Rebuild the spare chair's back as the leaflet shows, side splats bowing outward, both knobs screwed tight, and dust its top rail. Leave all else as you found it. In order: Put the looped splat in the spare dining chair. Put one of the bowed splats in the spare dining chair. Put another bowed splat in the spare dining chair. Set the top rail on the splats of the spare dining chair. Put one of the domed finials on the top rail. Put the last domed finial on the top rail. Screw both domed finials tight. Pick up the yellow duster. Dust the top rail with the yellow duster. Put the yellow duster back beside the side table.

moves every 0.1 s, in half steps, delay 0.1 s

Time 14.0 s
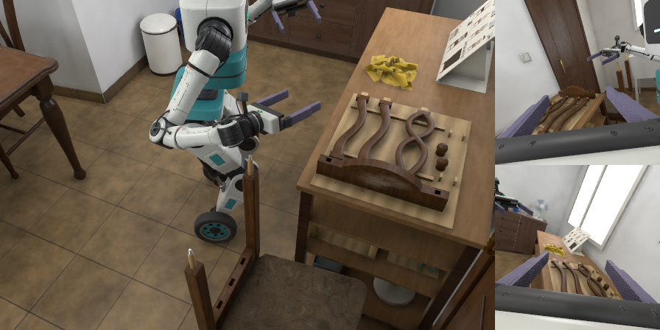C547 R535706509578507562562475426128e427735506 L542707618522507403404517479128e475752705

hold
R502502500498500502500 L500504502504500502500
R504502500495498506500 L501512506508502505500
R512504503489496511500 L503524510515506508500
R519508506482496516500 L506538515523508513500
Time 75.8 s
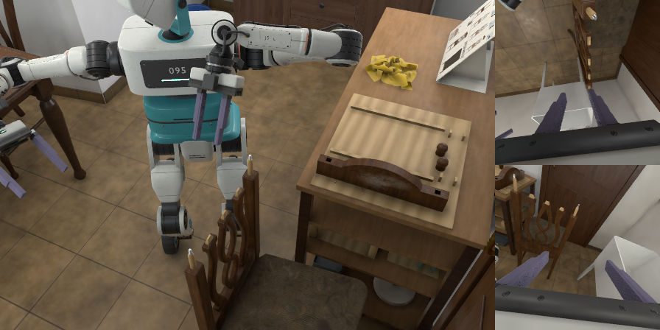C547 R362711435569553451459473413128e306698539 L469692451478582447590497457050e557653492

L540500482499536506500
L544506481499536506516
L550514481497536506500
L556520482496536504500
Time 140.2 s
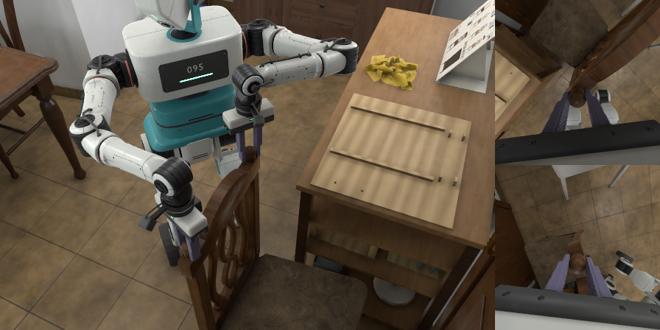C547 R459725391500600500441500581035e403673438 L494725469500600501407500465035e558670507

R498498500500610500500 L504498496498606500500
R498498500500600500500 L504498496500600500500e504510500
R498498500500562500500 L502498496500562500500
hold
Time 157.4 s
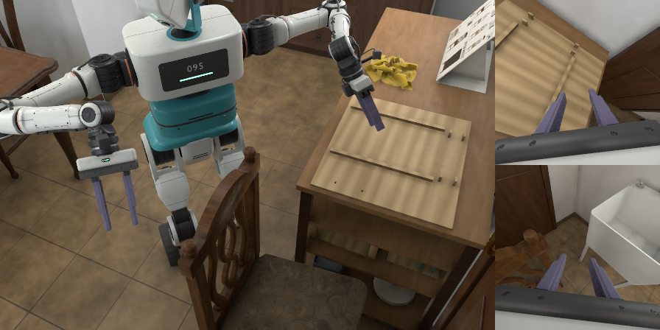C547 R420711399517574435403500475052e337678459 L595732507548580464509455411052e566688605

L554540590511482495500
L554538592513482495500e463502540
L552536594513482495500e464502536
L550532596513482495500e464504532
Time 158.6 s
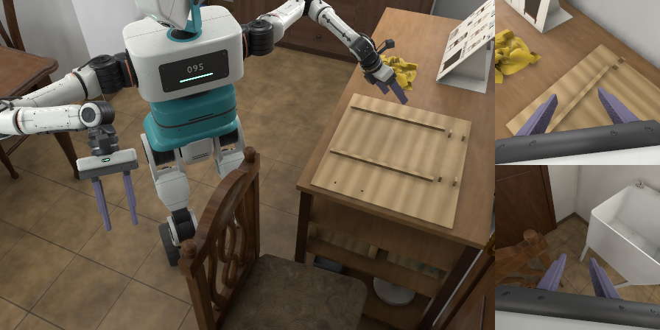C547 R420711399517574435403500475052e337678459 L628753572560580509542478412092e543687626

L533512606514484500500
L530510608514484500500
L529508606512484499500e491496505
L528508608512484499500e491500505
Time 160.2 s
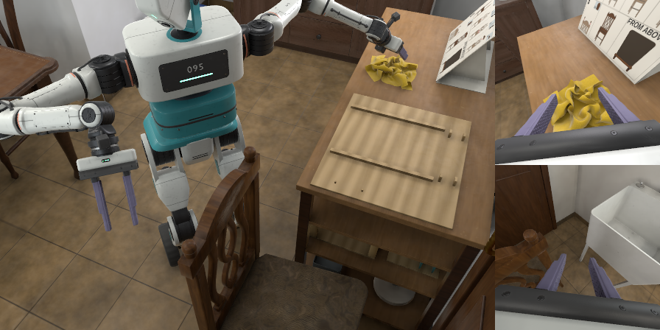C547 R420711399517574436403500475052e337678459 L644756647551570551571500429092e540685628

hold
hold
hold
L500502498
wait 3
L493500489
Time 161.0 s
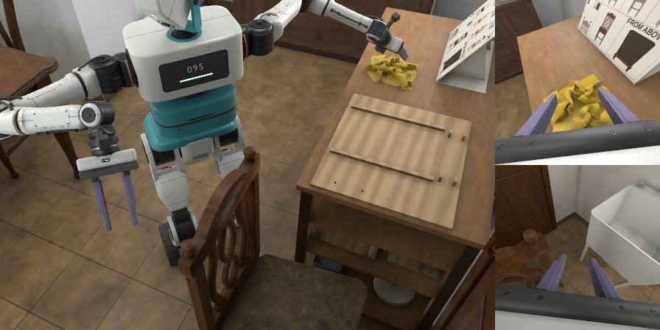C547 R420711399517574435403500475052e337678459 L644757647551569551571500429092e540685628

L487500476
L485500476
L488500481
L493500489
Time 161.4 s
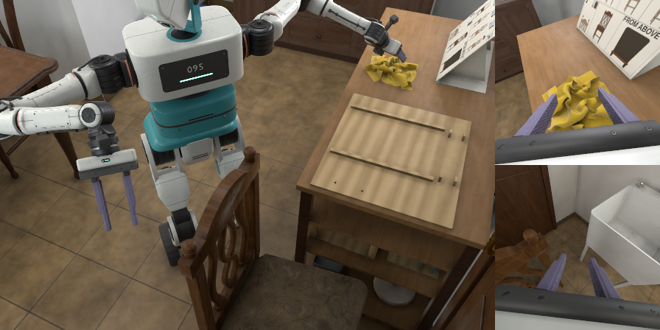C547 R420711399517574435403500475052e337678459 L641757642551569551571500429092e539684628

hold
hold
L502514502
L506528505
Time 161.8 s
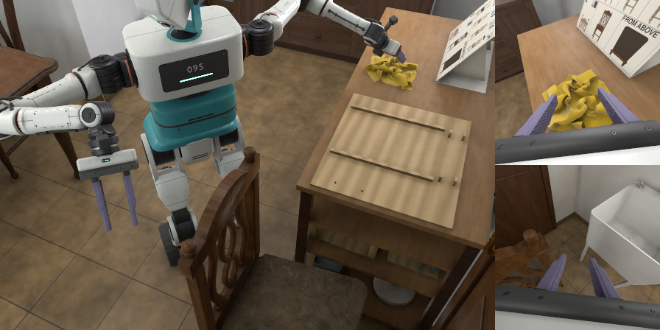C547 R420711399517574435403500475052e337678459 L641757642551569551571500429092e539684629

L509544509e515526492
L511556511
L513556511
L511548511
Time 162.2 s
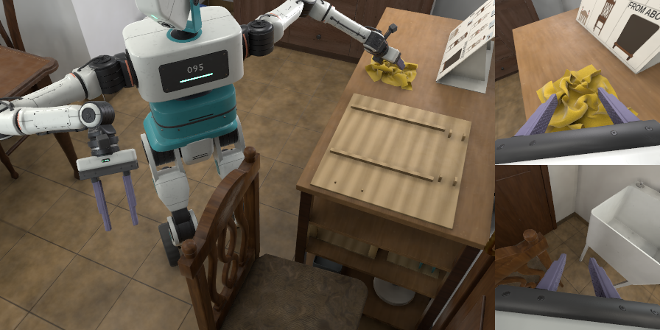C547 R420711399517574436403500475052e337678459 L643768644551569551571500429092e542689627

L507536509
L506524505
hold
L500502500
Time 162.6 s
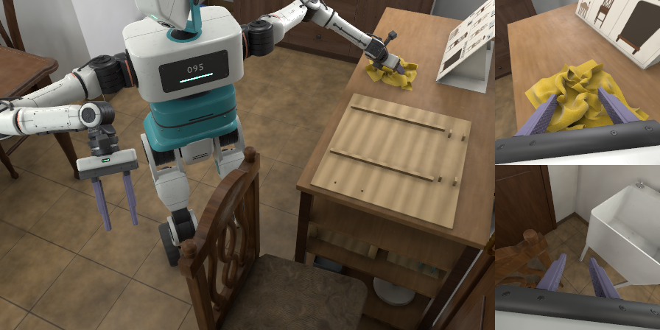C547 R420711399517574435403500475052e337678459 L644775645551569551571500429092e545692624

hold
L500500500500500500490
L500502498500500500490
L498502498500500500490
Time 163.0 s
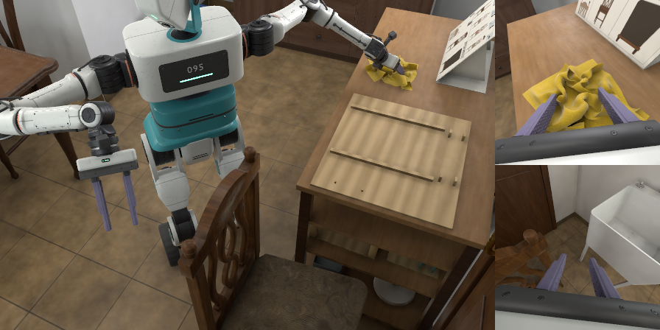C547 R420711399517574435403500475052e337678459 L644775645551569551571500429092e545692624

L498500500500500500490
L500500502500500500490
L500500500500500500490
L500500498500500500490
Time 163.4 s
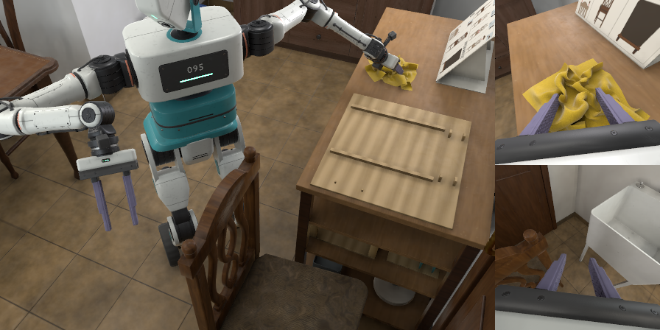C547 R420711399517574435403500475052e337678459 L644775645551569551571500429075e545692624

L500500500500500500490
L500500500500500500490
L500500500500500500490
L500500500500500500490
L500500500500500500490
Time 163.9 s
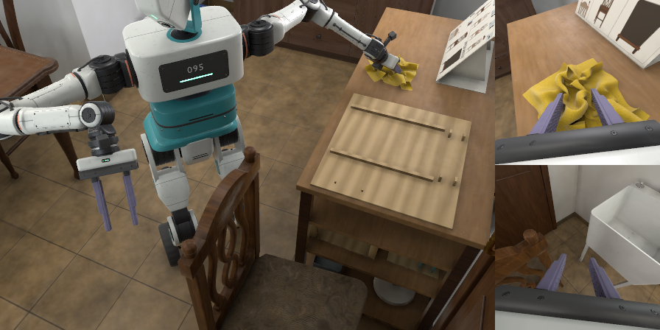C547 R420711399517574435403500475052e337678459 L644775645551569551571500429062e545692624

hold
L500500500500500500490
L500500500500500500490
L500500500500500500490
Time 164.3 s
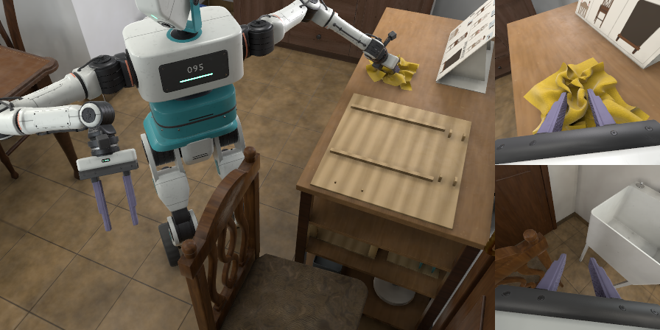C547 R420711399517574435403500475052e337678459 L644775645551569551571500429042e545692624

L500500500500500500490
L500500500500500500490
L500500500500500500490
L500500500500500500490
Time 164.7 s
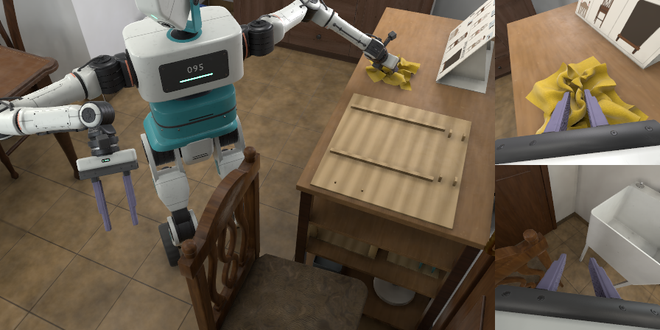C547 R420711399517574435403500475052e337678459 L644775645551569551571500429023e545692624

L500500500500500500490
L500500500500500500490
L500500500500500500494
L500500500500500500494
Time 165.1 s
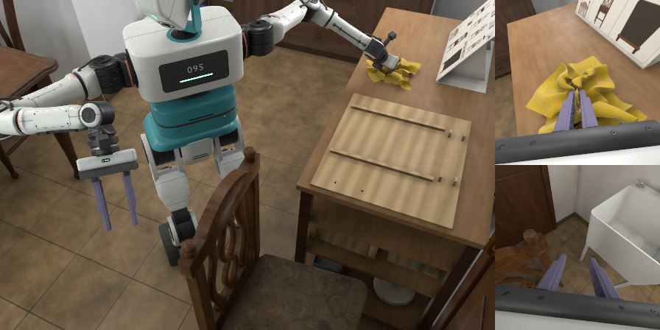C547 R420711399517574435403500475052e337678459 L644775645551569551571500429005e545692624

hold
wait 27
L498500498
hold
hold
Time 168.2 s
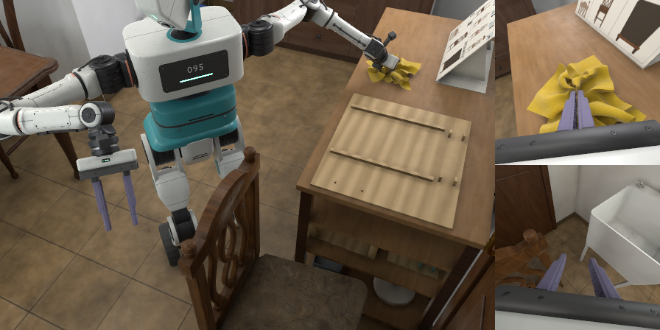C547 R420711399517574435403500475052e337678459 L644775645551569551571500429004e545692624

hold
L498500498
hold
L498500498
hold
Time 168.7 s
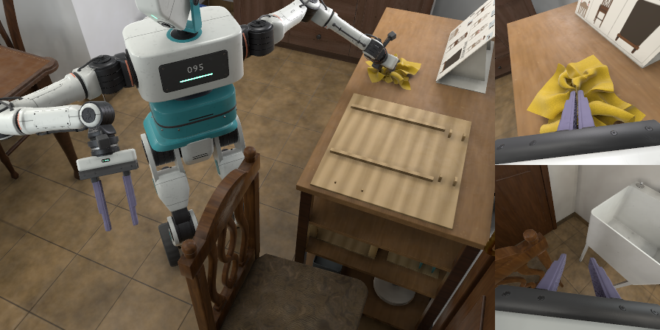C547 R420711399517574435403500475052e337678459 L644775645551569551571500429004e545692625

L498500500
hold
L498500500
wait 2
L500500498
Le500506500
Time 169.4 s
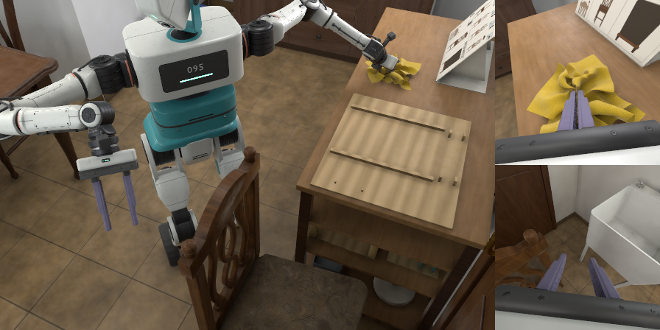C547 R420711399517574435403500475052e337678459 L643775644551569551571500430004e545692625

hold
hold
L502492502
L502482504
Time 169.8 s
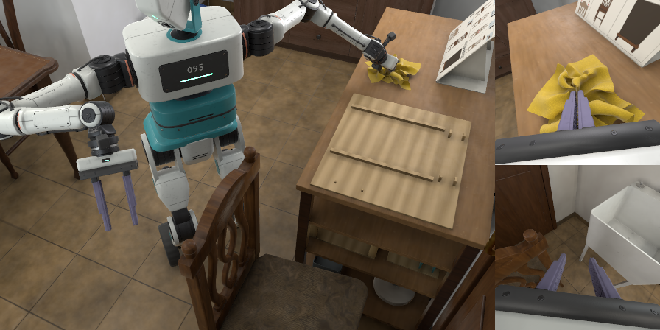C547 R420711399517574436403500475052e337678459 L643775644551569551571500429004e544692625

L502472502
L502460502
L502436500e487478511
Re500496502 L500414500e481472510
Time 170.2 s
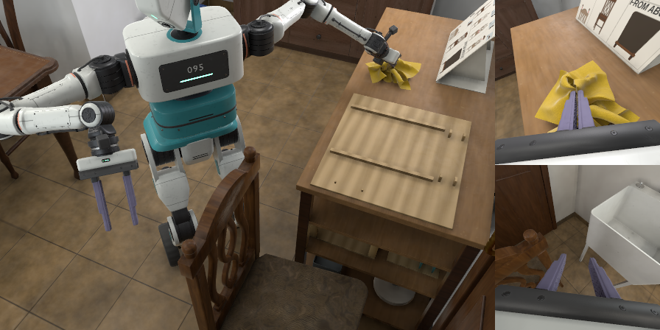C547 R420711399517574435403500475052e337678459 L644767645551569551571500429004e543689626

L500410500e483466512
Re498496502 L500418502e487468507
L500442500
L502464500
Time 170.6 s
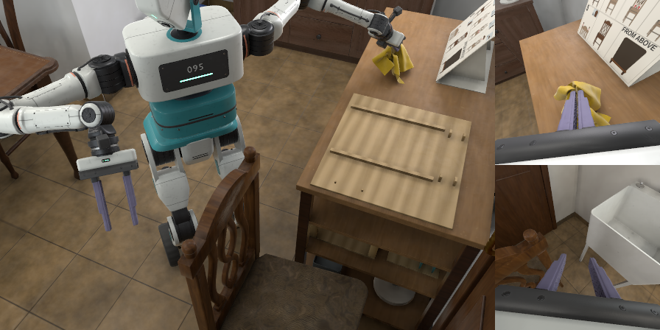C547 R420712399517574436403500475052e337678459 L644748645551570551571500429004e539682628

L502484500
hold
L500500500
hold
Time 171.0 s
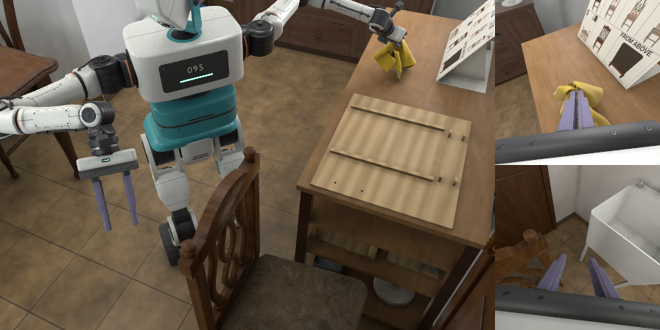C547 R420711399517574435403500475052e337678459 L644745645551569551571500429004e539680629

hold
hold
hold
hold
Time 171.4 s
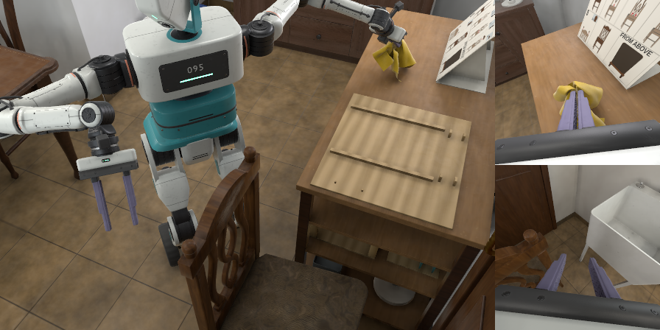C547 R420711399517574435403500475052e337678459 L644745645551569551571500429004e539680629

hold
L504498486494498499500
L507496469488496497500
L512494443480496496500
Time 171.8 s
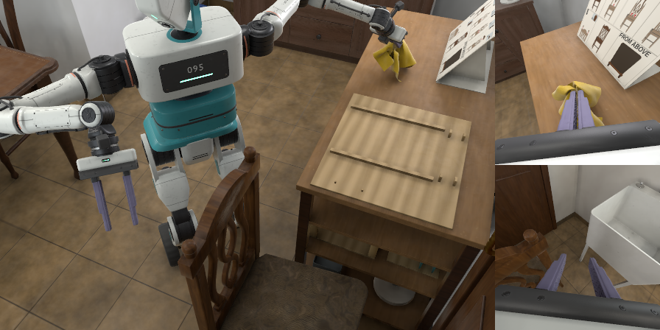C547 R420711399517574435403500475052e337678459 L644744643551571549572497430004e539680628

L513492423471494493500e508518497
L512488413467492492500e506524499
L509486415465492492500
L505486414465494492500
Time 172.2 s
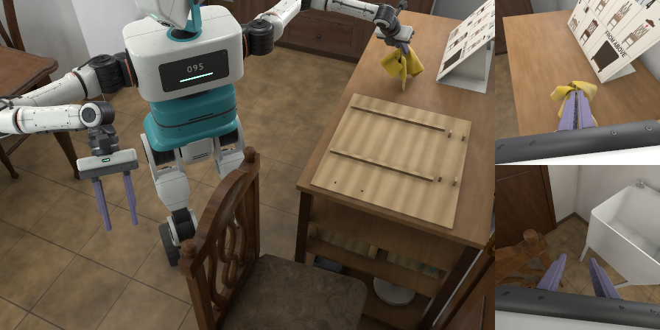C547 R420711399517574436403500475052e337677459 L647742625553577535574478437004e541683628

L501484414465494492500
L499482417462494494500
L495484417462494496500e498526500
L491484419464494496500
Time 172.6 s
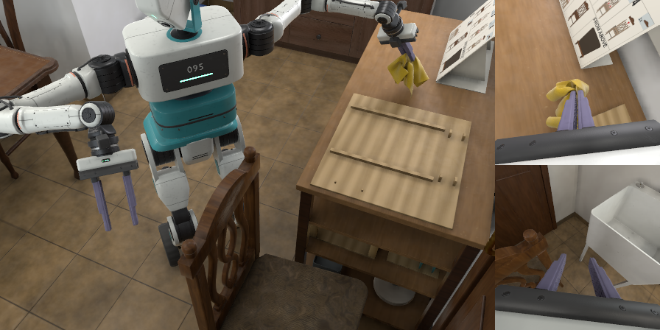C547 R420711399517574435403500475052e337677459 L647738607556582516575458450004e541686627

L489482418464494498500
L485482420464492502500
L480484421463492504500
L475484421463494506500e498524498
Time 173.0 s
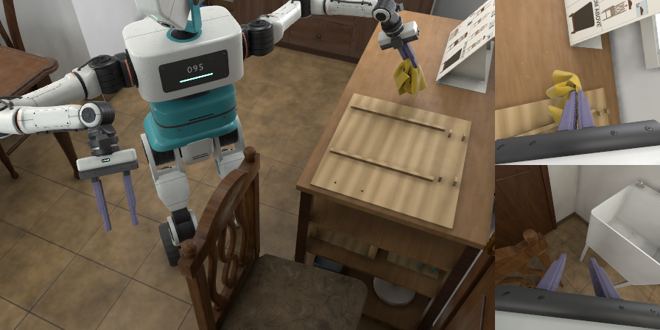C547 R420711399517574435403500475052e337678459 L644735588556583496578446468004e541691627

L470484422463494508500e500526496
L466486426465492510500e500522496
L462488427466492514500
L460488429468492517500
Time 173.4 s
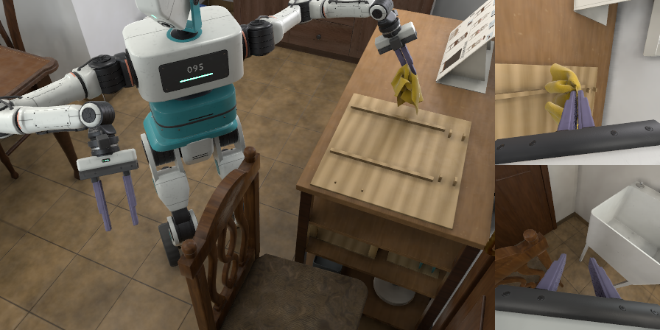C547 R420711399517574435403500475052e337678459 L637731571551582476583445488004e541696626

L456488429470492519500
L451488430471492523500
L449488430473492525500e511512491
L447490432475492527500e513512489
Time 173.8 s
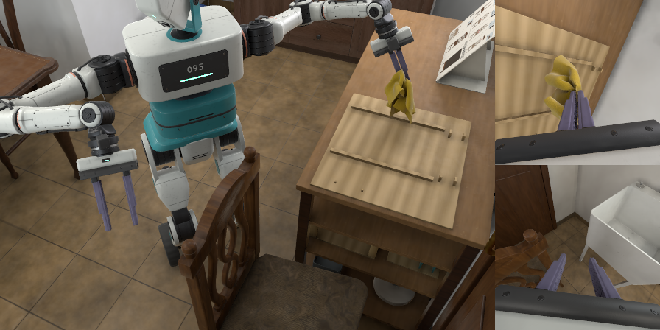C547 R420711399517574435403500475052e337677459 L627728556540582460591458505004e542698625

L447490432477492528500e513504491
L445490434479492530500e515502490
L443492433482492532500e520502486
L441492435486492533500
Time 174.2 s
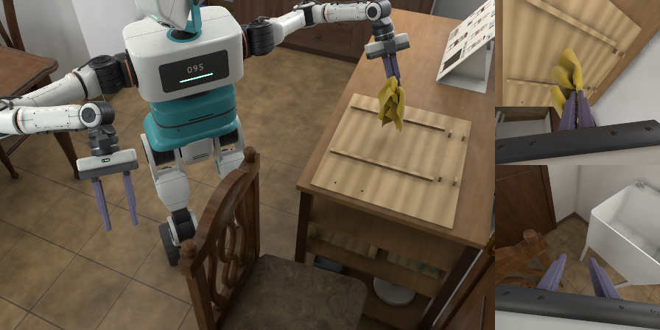C547 R420711399517574435403500475052e337678459 L614726540525582448597481517004e545699623

L441492437488492535500
L441494437490492535500
L441494437494490536500
L438494439498490536500e533490473
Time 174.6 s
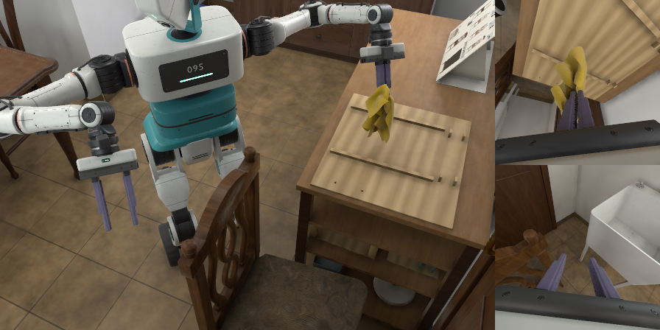C547 R420711399517574435403500475052e337677459 L601725526508582443597508525004e551697619

L438494439500492536500e536492470
L438496439502492536500
L438496441504490537500
L438496441508490535500
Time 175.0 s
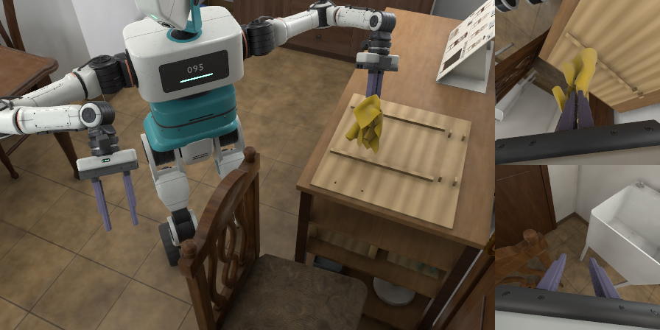C547 R420711399517574435403500475052e337678459 L587724512489582444588534532004e559694613

L438498443510490533500
L436498443512490534500
L436498445517492532500
L438500445519492530500
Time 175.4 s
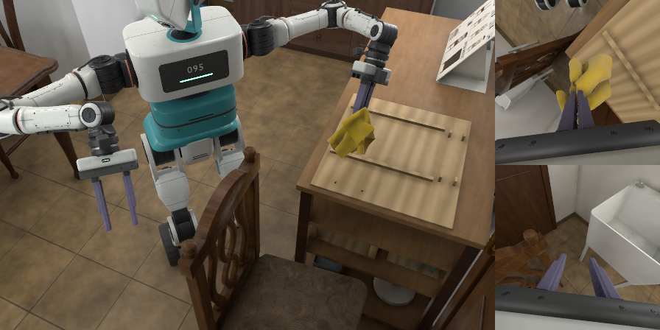C547 R420711399517574435403500475052e337678459 L573723499471582450574552543004e567688603

L437500447521490528500
L435502447523490527500
L435502447523490525500
L435502449526490523500
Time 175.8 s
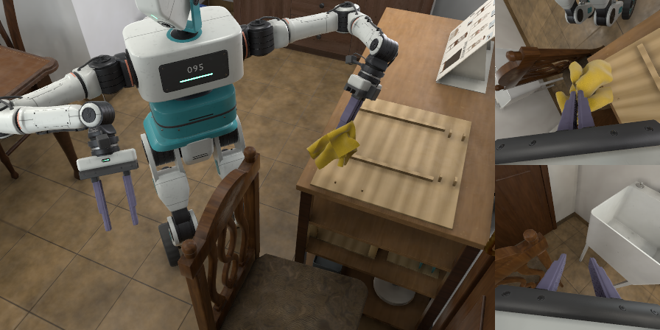C547 R420711399517574435403500475052e337678459 L558723487457582462558557558004e575684588

L437502451528490523500e517480417
L435502451528490521500e513478415
R500500500 L435502451528490519500e508478410
L435504453530490517500e502482408
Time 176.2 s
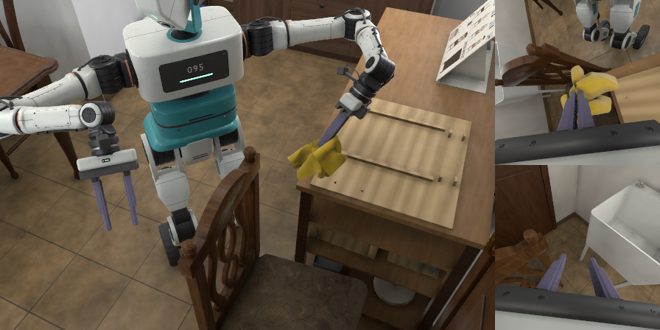C547 R420711399517574435403500475052e337678459 L544724476445581477544551574004e580679569

L435504453530490517500
L433504452530490517500
L433502452530490515500
L433502452530490515500
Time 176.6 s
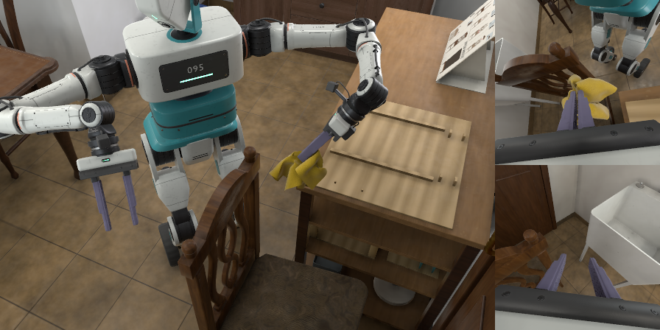C547 R420711399517574435403500475052e337678459 L529725465436577492532536588004e579676548

L431502454530490515500
L430502456531490513500
L430502456531490513500e463502417
L436502459529490513500e463512430
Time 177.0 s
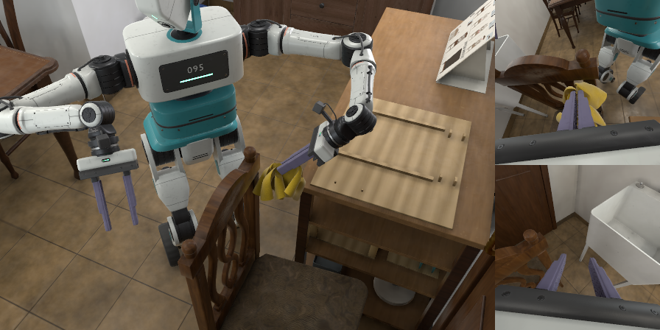C547 R420711399517574435403500475052e337678459 L513725455428569506523516596004e573677528

L445502466525492511500e468528446
L462502476515494508500e478526465
L477500485510496505500e486516480
L491498493
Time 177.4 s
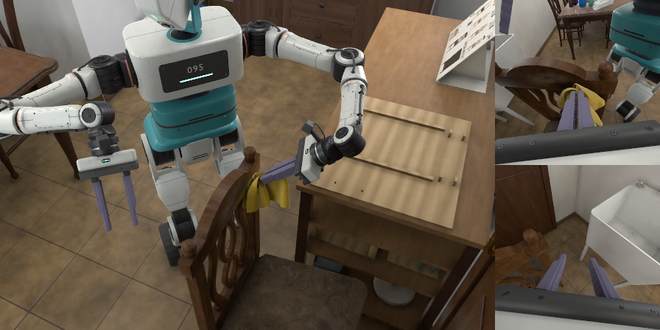C547 R420711399517575436403500475052e337678459 L503726448423562513517501599004e566681515

L498500498
hold
hold
hold
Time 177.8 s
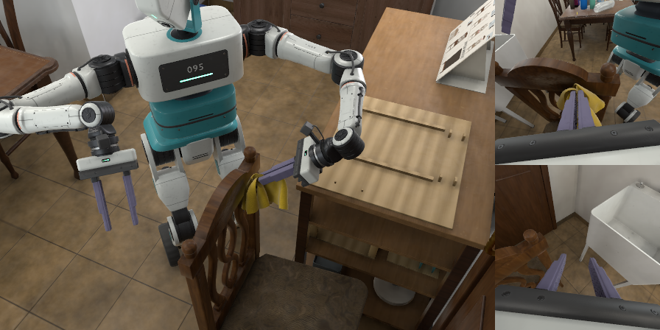C547 R420711399517574435403500475052e337677459 L502726448422562513517500599004e565682513

hold
hold
L500500502
hold
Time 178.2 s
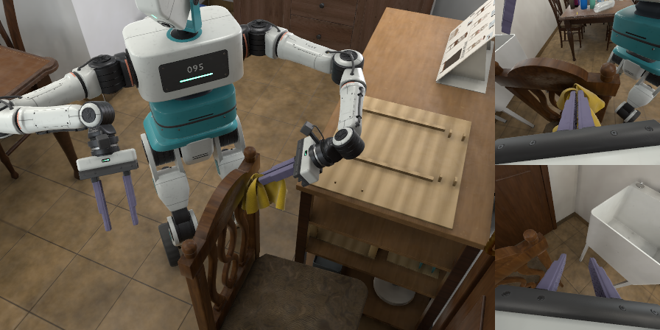C547 R420711399517574436403500475052e337677459 L502726448422562513517500599004e565682513

hold
hold
hold
hold
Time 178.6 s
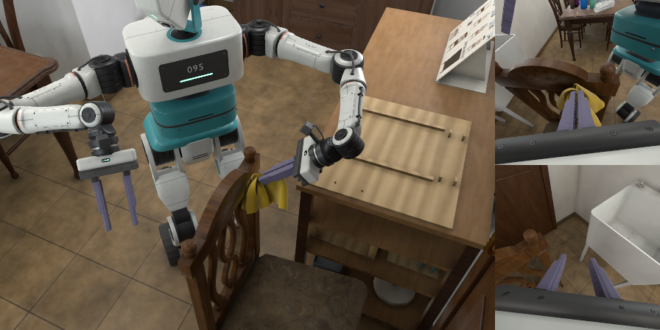C547 R420711399517574435403500475052e337677459 L502726448422562513517500599004e565682513

L487504507
L474510513
L462512516
L455512511500498500500
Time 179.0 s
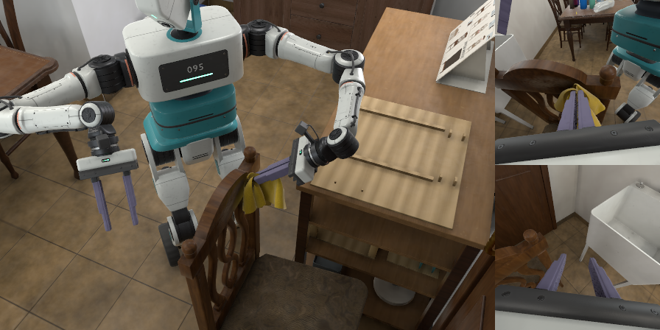C547 R420711399517574435403500475052e337677459 L498727450422562513517500599004e566682514

L445508484500494500500
L441502453500490502500
L435498432500486502500
L434498420500484502500
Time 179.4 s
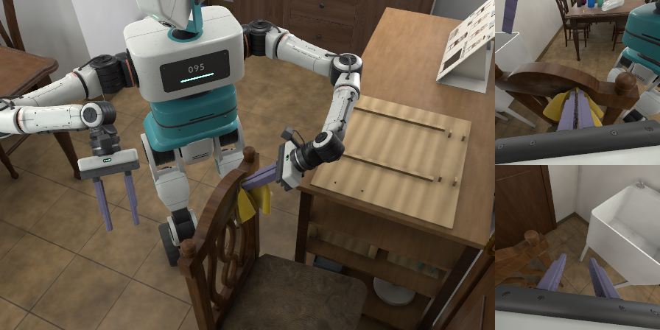C547 R421711399517575436403500475052e337677459 L489729443422562508510500599004e564683511

R494500501 L439498415500482502500
R496500500 L446500410500480502500
L450500406500480502500
L450500404500480502500
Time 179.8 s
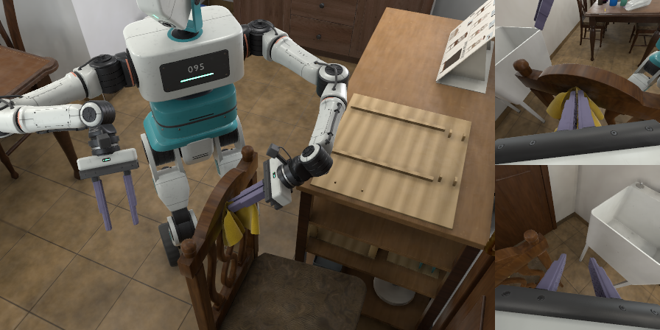C547 R420711399517574435403500475052e337677459 L481728424421562497496500600004e553684500

L456500407500480500500
R500500500 L465500414498482500500
L477500435498486500500
L488502458498490500500
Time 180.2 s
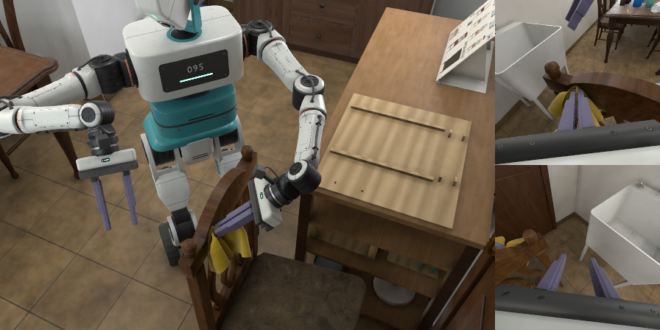C547 R419711399517574435403500475052e337677459 L473728405422561488484499599004e535685489

R502500500 L501502494498496500500
L509502527500504500500e540510519
L518502558500512500500e565512531
L521504581500516500500e580508543
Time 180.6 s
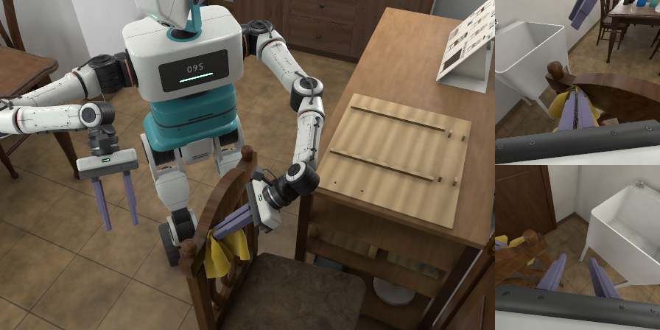C547 R420711399517574435403500475052e337677459 L474729407422561488484500599004e534687489

L524504595500520500500e577504547
L523504601500522500500
L523504605502524500500
L522506609504528502500
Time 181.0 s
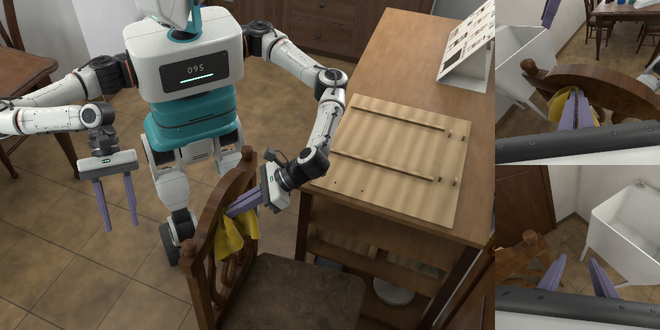C547 R420711398517575436403500475052e337678459 L481729425422562495495502600004e552688500

L524508609504528502500
L529508606504526500500
L538510591504524498500e532500540
L547508568504520498500e521494526
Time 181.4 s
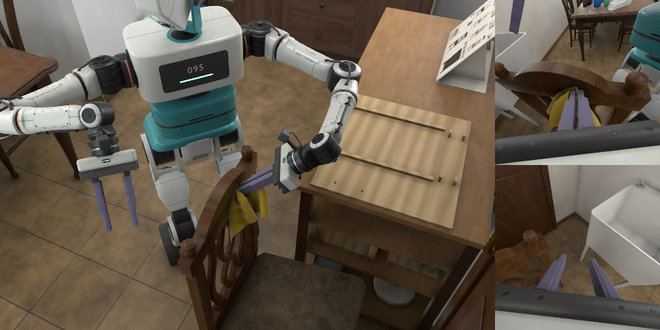C547 R420711399517575436403500475052e337678459 L489730445421562506509502600005e563689511

L552488524
L551476492
L538476482502502500500
L521482488
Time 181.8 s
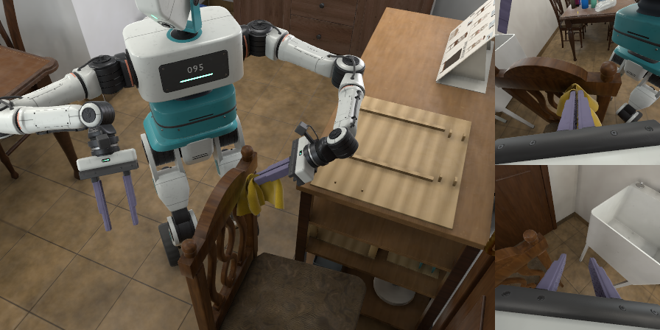C547 R420711399517574436403500475052e337678459 L500727449422562512515500599004e566688515

L509490495
hold
hold
hold
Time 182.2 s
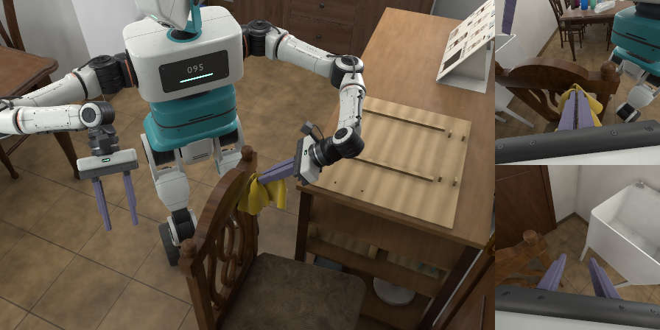C547 R420711399517574435403500475052e337678459 L502726448422561513516500599004e565687514

hold
hold
hold
hold
